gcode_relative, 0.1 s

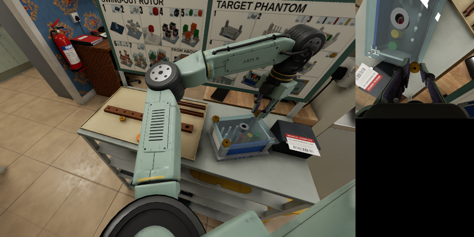R 454 -467 979, 0 0 -100, 100 4 0, 24. Base. Head -23 47. Camera 229 -31 1347, 63 -27 -73, -39 -92 0

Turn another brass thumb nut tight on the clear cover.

G91 G1 X0.3 Y0.1 Z0.5 A0.0 B0.0 C1.0 S34.4
